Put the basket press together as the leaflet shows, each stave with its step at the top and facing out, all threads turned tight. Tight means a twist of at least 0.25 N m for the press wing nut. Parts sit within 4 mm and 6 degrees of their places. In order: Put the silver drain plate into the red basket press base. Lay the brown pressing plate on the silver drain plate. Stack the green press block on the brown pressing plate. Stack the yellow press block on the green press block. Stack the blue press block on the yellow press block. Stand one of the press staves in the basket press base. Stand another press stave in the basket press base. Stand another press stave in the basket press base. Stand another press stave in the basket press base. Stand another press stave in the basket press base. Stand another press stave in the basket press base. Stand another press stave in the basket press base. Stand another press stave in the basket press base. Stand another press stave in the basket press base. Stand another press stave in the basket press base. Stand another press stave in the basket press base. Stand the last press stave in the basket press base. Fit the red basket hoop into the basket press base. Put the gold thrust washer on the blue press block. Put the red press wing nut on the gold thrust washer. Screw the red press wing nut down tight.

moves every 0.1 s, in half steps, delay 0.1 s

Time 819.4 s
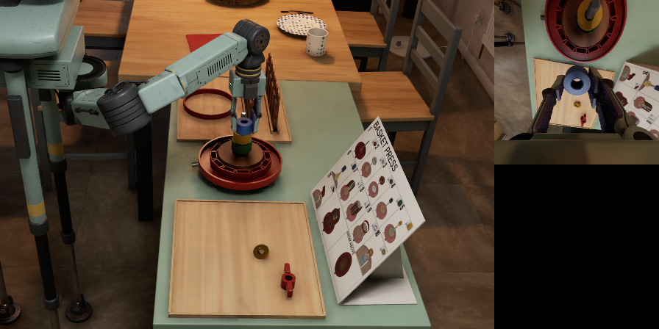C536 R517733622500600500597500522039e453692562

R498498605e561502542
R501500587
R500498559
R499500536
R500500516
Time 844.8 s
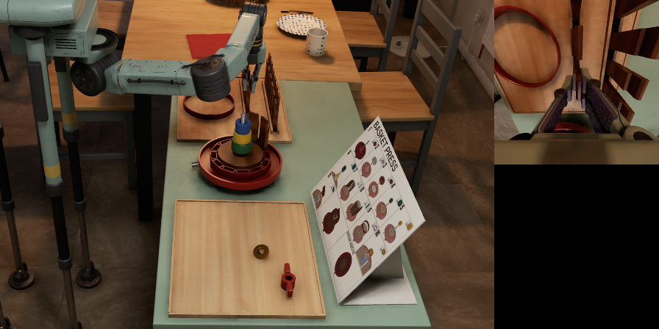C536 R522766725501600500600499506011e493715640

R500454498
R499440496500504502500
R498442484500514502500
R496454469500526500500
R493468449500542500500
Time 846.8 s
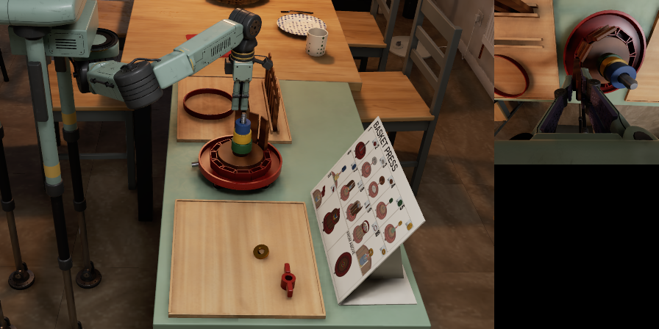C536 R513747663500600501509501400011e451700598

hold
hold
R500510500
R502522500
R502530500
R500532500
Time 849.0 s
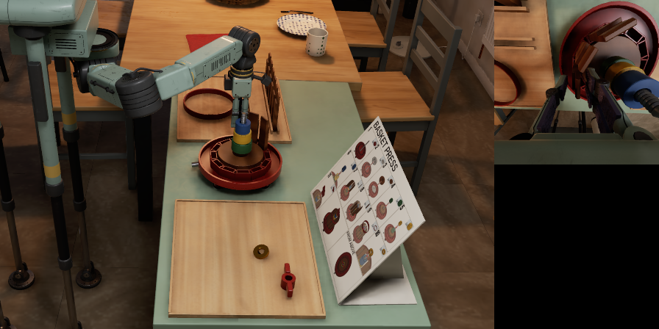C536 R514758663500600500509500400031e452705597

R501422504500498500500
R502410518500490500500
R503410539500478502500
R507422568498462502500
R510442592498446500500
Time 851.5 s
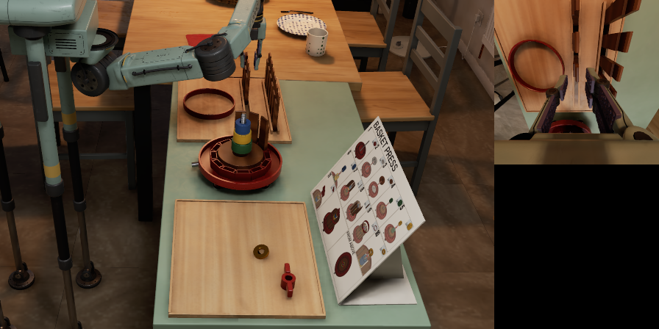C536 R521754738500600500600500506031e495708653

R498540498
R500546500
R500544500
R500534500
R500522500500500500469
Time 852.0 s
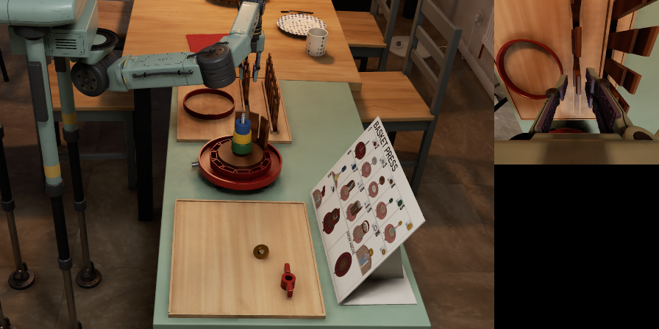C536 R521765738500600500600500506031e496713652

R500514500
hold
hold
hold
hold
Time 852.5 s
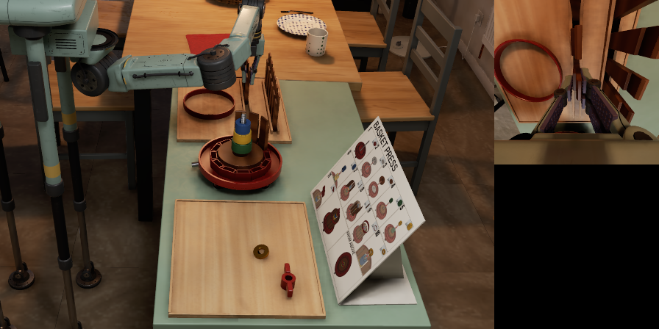C536 R521767738500600500600500506012e497714652

R500500500
hold
hold
R500488500
R500470500
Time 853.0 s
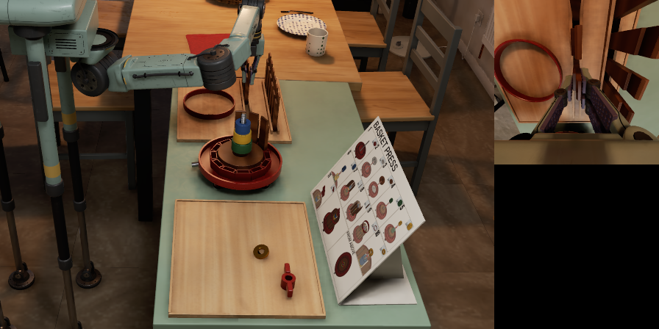C536 R521766738500600500600500506011e496714652

R498448498
R497434492500504500500
R492438471500512500500e487476476
R483454443500522500500
R477466414500534500500
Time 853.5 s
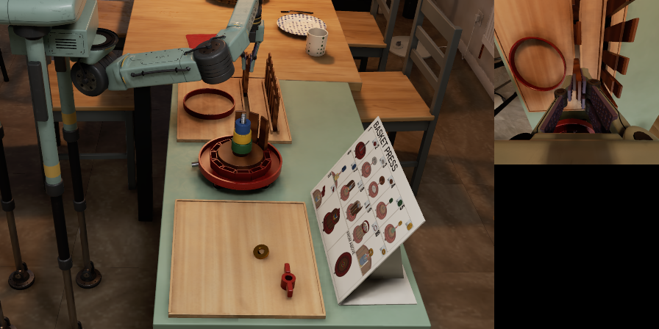C536 R519751732501600500600499497011e493707646

R470470395500542502500
R465476384500546502500
R465484380500548502500
R466492378500550502500
R464498376500550502500
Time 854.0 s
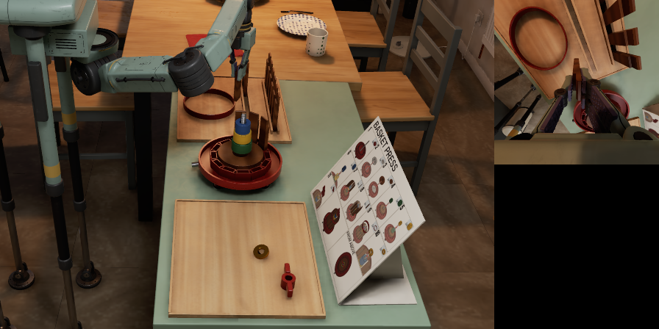C536 R510746701501600501590499456011e477703618

R464500376498550502500
R465500380498548502500
R467500387500546502500
R475502400500540502500
R495504419500526502500
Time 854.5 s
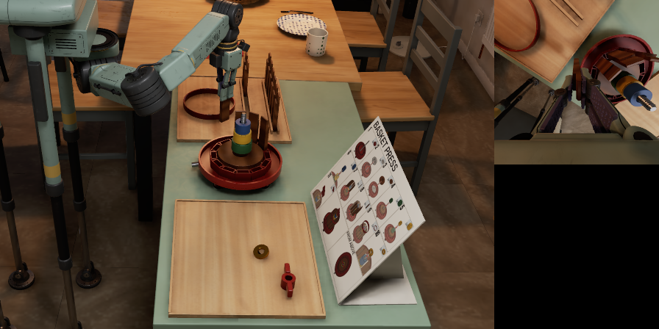C536 R501746670501600501563500422011e451705597

R511504435500514502500
R518506452
R518504470498502500500e490498497
R512502487e494490501
R504500497e496492501
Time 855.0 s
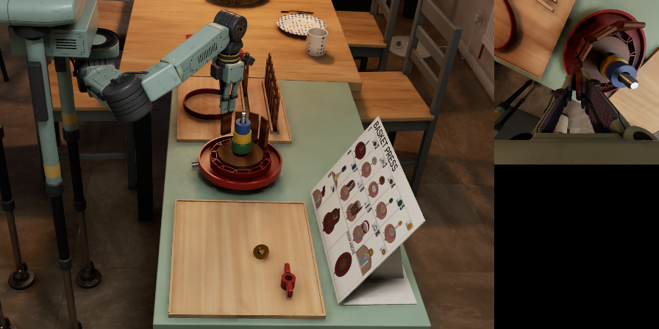C536 R504747659500600500558500418011e445706593

hold
hold
R500512500
R500524500
R500530500
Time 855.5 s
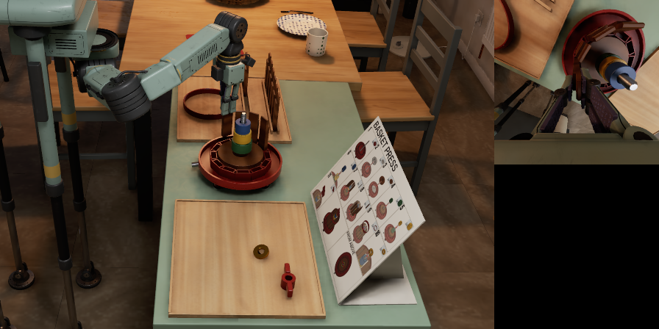C536 R504748659500600500558500418011e445706593

R500532500
R500532500
R500530500
R500526500
R500520500
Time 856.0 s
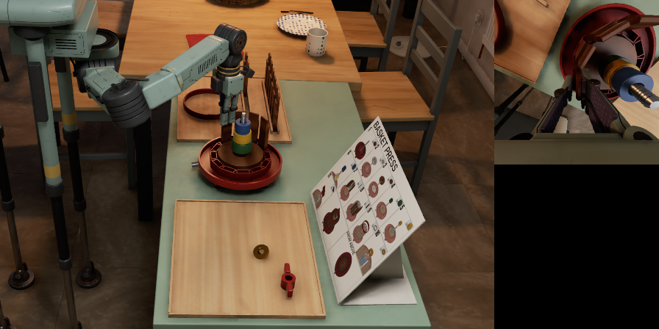C536 R504757659500600500558500418011e445711592

R500514500
R500508500500500500520
R500502500
R500498500
hold
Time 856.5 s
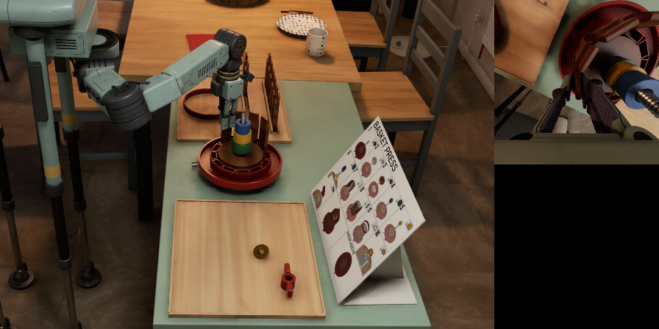C536 R504759659500600500558500418023e445712592

hold
hold
hold
hold
hold
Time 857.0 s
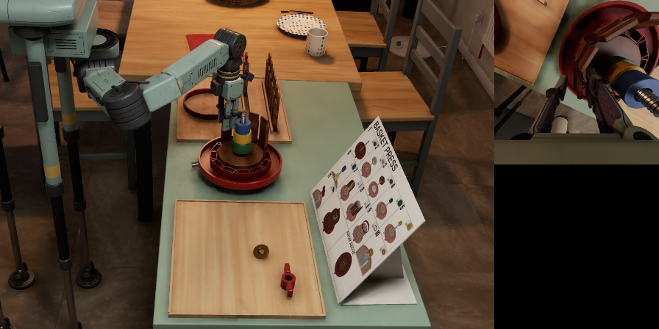C536 R504759659500600500558500418031e445712592

hold
hold
hold
hold
R500486500
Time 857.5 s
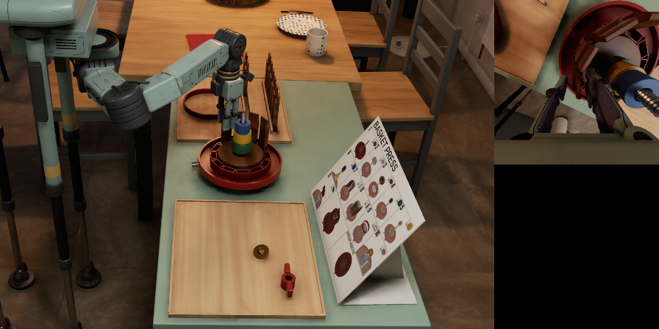C536 R504759659500600500558500418031e445712592

R500470500
R500444500
R501422504500498500500
R504412519500494500500
R507410539500488500500
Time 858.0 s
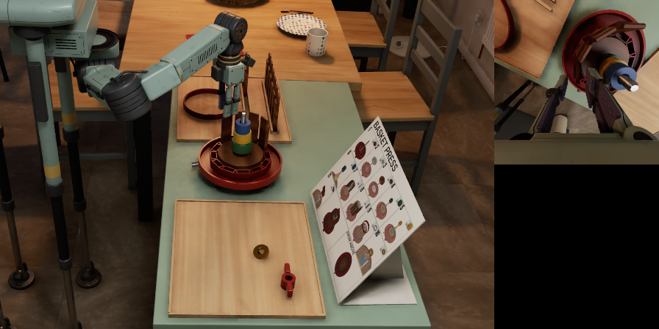C536 R505742660501600500559500420031e446703595

R511424568500480502500
R516438595500470502500
R519474614500464500500
R519510617500462500500
R520530620500462500500
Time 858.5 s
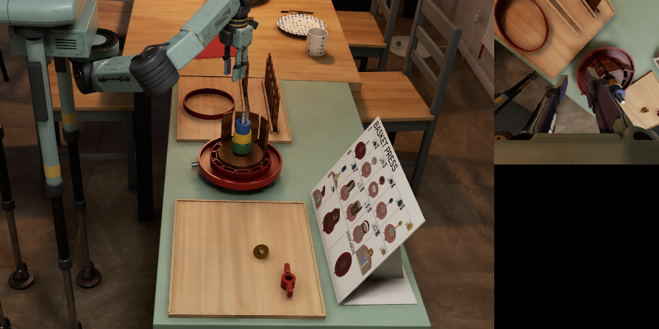C536 R509731685499600500579500439031e464695611

R520538622500462498500
R520540620502464498500
R520540622502462498500
R520540620502462498500
R520540620502462498500
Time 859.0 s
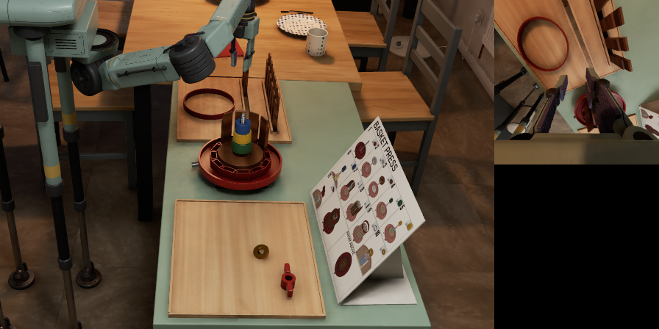C536 R514741718500600500595500470031e485698635

R520540620502462498500
R519538616500464498500
R517534603500468498500
R515530587502472498500
R510522558502482498500
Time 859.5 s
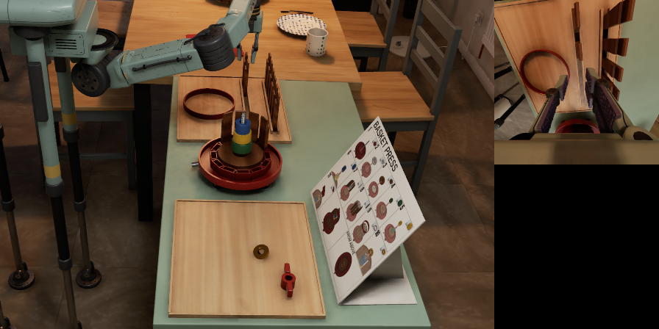C536 R519750747500600499600500502031e495703661

R506514533502490498500
R504506517
R503504506500498500500
hold
hold
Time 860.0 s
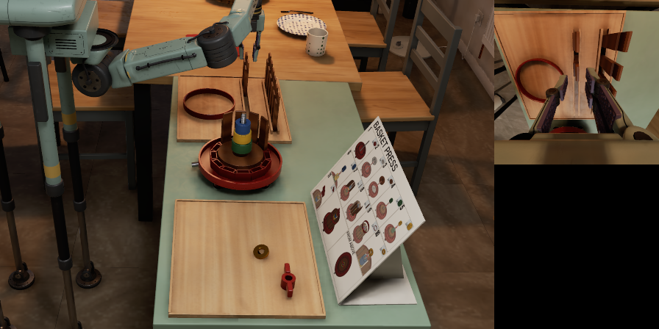C536 R520752752500600500600500507031e496705666

R498508498
R498518498
R498530498
R498540500
R500544500
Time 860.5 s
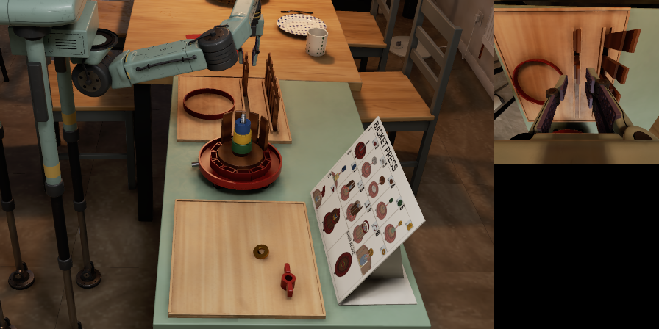C536 R519758751500600500600500507031e497707665

R502544500
R500536500
R500524500500500500469
R500512500
R500506500
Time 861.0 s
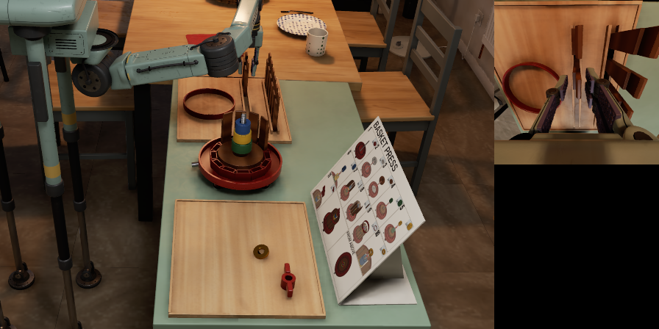C536 R520766751500600500600500507025e498711664

hold
hold
hold
hold
hold
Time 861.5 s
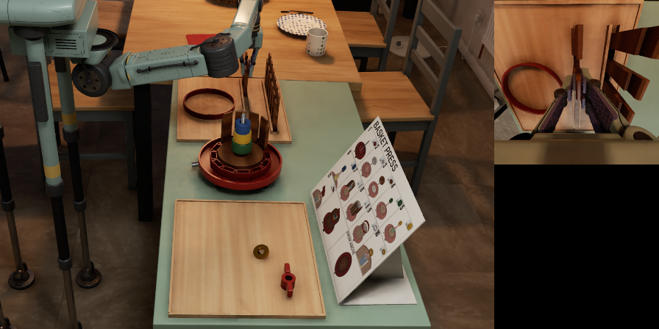C536 R520767751500600500600500507011e498711664

R500486500
R500472500
R498450498
R497436492500502500500
R492438469500506500500
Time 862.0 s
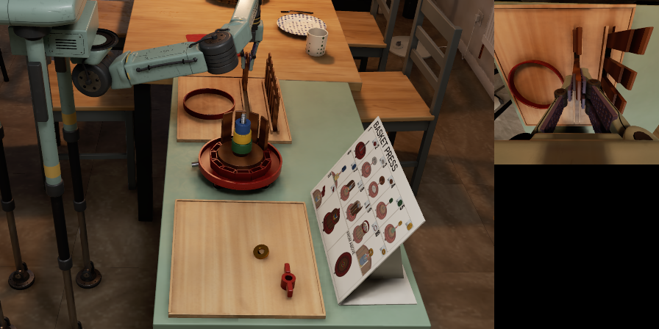C536 R519757751500600500600500506011e497707664

R484454441500508500500
R475464414500512500500
R470470395500516500500
R465476384500516502500e464494392
R465484380500516502500
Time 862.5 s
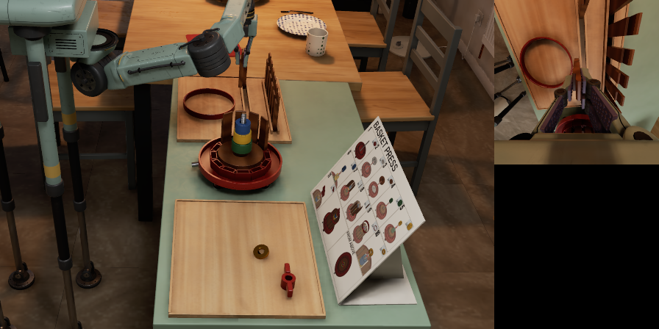C536 R512747727501600501600499494011e489701641

R465492382498518502500
R464498380497518504500
R465500382499516504500
R466500378500518502500
R464500380498518502500
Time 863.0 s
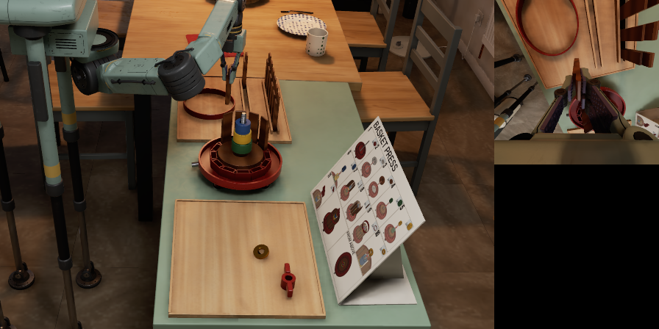C536 R503746695501600501598500478011e471704612

R465500382498518502500
R465502380498518502500e390502421
R465502380500516502500e380500430
R468500389500516502500e388504445
R477500400500514502500e392490461
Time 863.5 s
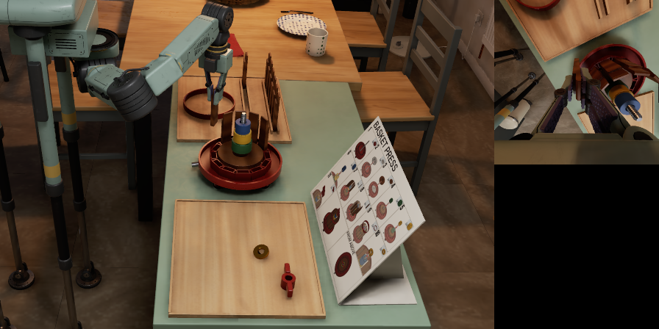C536 R494746664500600501593500463011e442706592

R500502423498510502500e428486480
R523504449e477500493
R533506468498502500500e502506498
R528504484e512504502
R515502494e508502501
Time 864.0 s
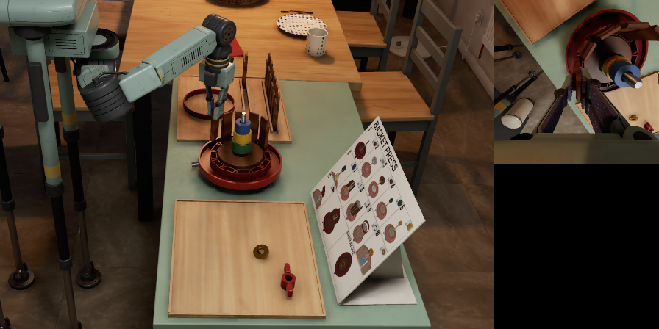C536 R498747650500600500591500458011e434706589

R504502499
hold
hold
R500510502
R500522502
R502530502
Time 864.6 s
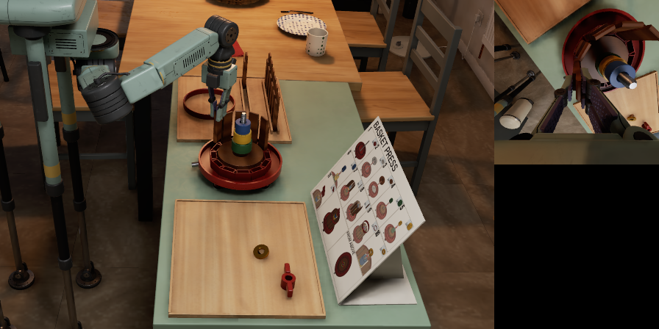C536 R498748650500600500591500458011e434707589

R502532500
R500530500
R500528500
R500526500
R500522500
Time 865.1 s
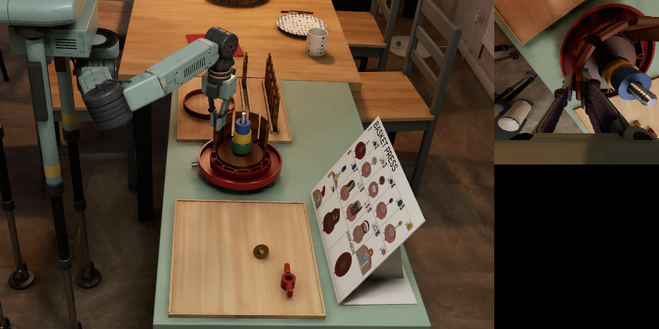C536 R499757650500600500591500458011e435711588

R500514500
R500506500500500500520
hold
hold
hold
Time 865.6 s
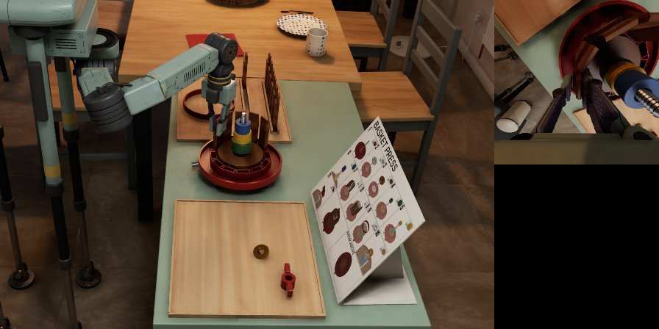C536 R499759650500600500591500458022e435712588

hold
hold
hold
R500488500
R500472500
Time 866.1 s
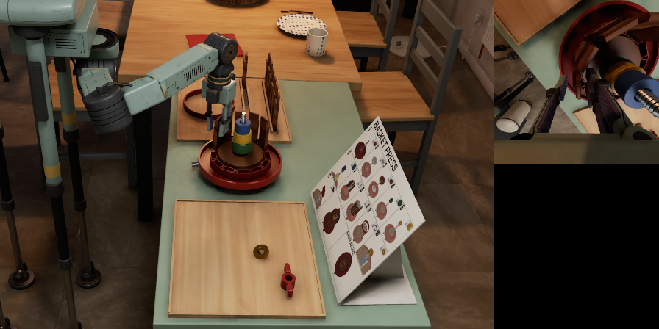C536 R499759650500600500591500458031e435711588

R500448500
R500430502
R502426512500498500500
R506434529500496500500
R510460558500494500500
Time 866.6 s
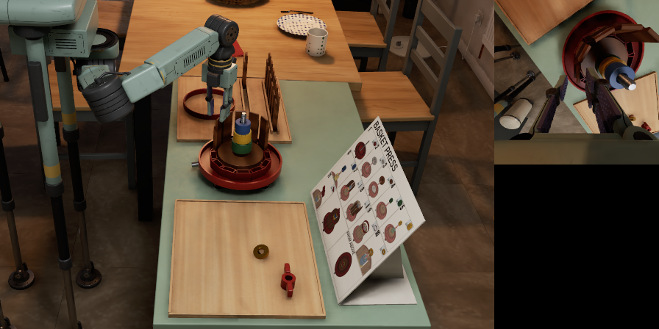C536 R499743652500600500591500459031e437703591

R515484585500490500500
R518502605500486500500
R519510614500486500500
R519514616502486500500
R521514618502486500500e594500569
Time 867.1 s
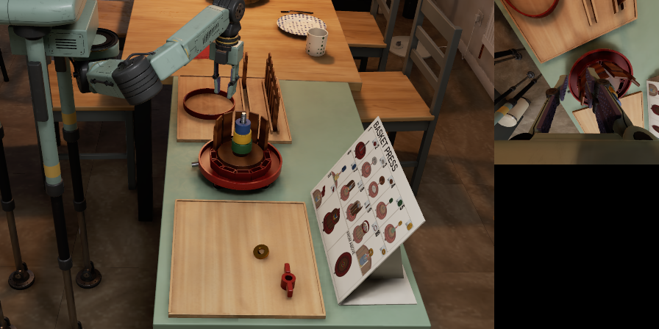C536 R503741678500600499595500469031e458696605

R521516618502486500500e599516576
R520516620500484500500e590512583
R520516620500484498500
R521514616502486498500
R521514616502486498500
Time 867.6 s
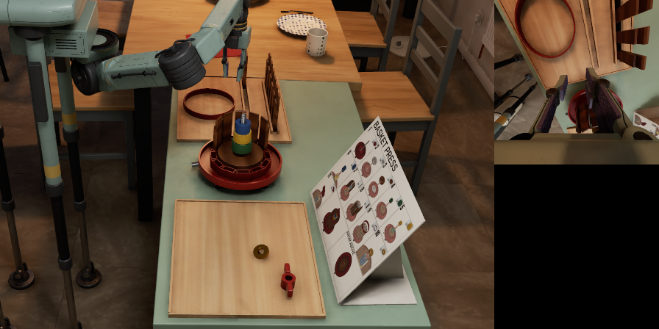C536 R509745710500600499599500483031e481697629

R521516616502486498500
R521516616502486498500
R521516616502486498500
R523516616500486498500
R523516614500486498500
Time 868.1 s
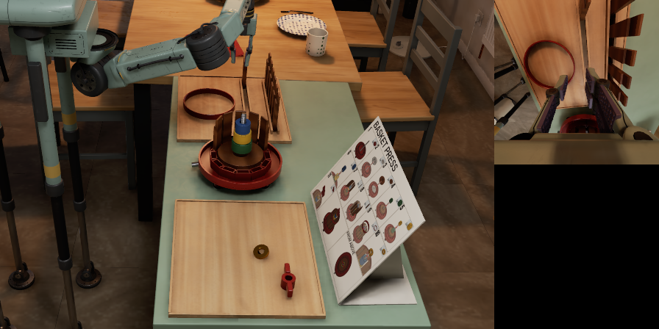C536 R515749742500600500600500496031e493699658

R519514601502486498500
R515512583502490498500
R511508556502494498500
R508506533502496498500
R506504513
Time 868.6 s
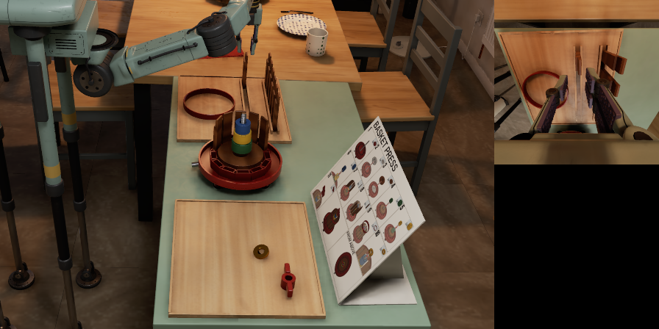C536 R518752764500600500600500506031e495702678

hold
R500500500
hold
R500500500
R500508500
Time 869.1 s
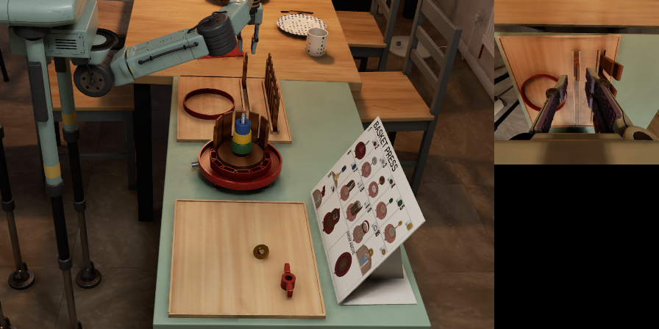C536 R519752765500600500600500506031e495702678

R500518500
R500530500
R500540500
R500546500
R500546500
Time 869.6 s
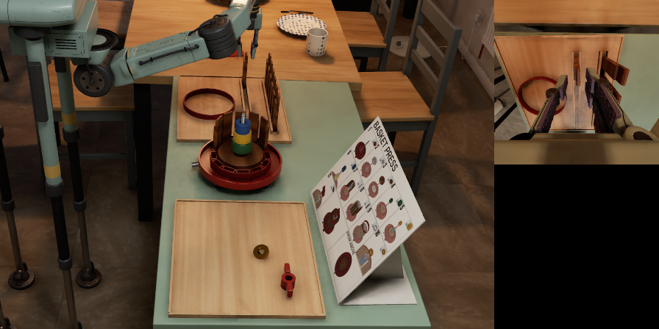C536 R519759765500600500600500506031e497706678

R500536500
R500524500500498500469
R500512500
R500506500500500500500
hold
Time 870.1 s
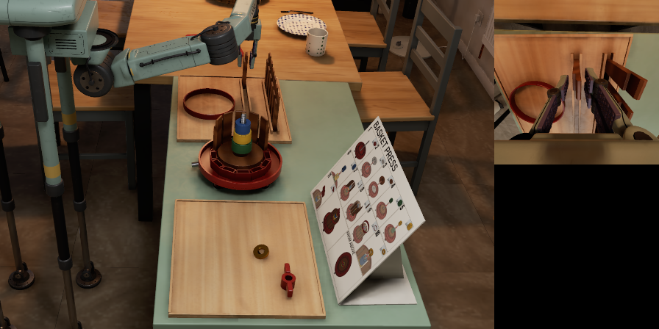C536 R519766765500600500600500507021e497709677

hold
hold
R500486500
R500470500
R498448498
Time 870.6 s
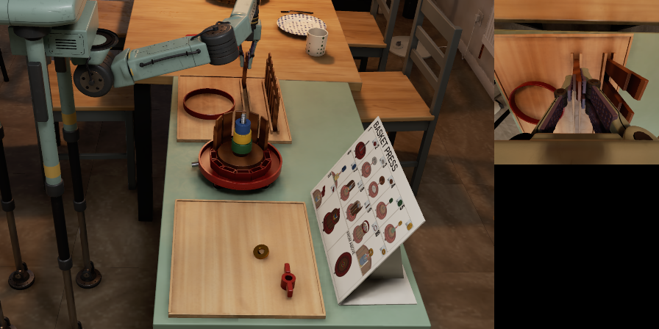C536 R519765765500600500600500507011e497707677

R497436490
R492438467
R486452440
R480464411
R476470390
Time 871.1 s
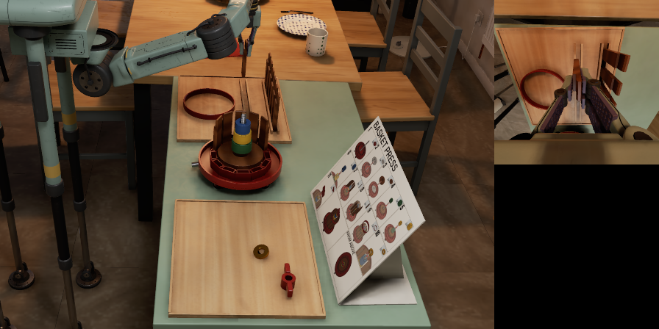C536 R516750756501600501600499507011e494700665

R472478379
R472484379498498502500
R472492379
R472496379
R472500377
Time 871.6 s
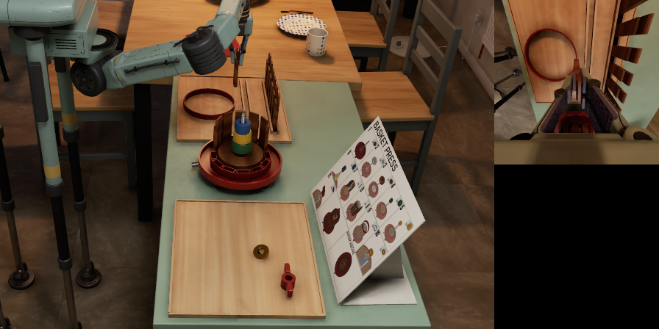C536 R509746724501600501600499507011e484698634

R470500377
R470502377
R472502375498498502500
R472500377
R472500379
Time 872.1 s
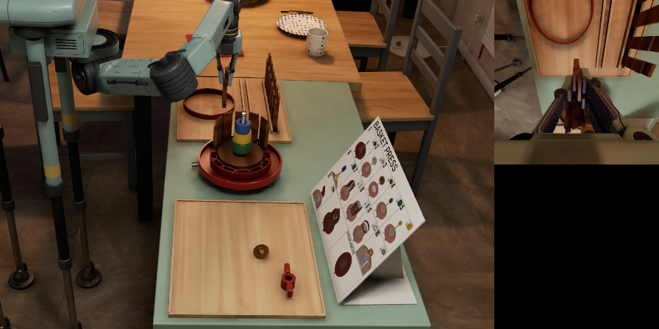C536 R501746690501600500600499508011e464704606

R471500381e395508425
R470502377e380500432
R472500379e378494447
R473500381500498502500e383502458
R476500394e391490473
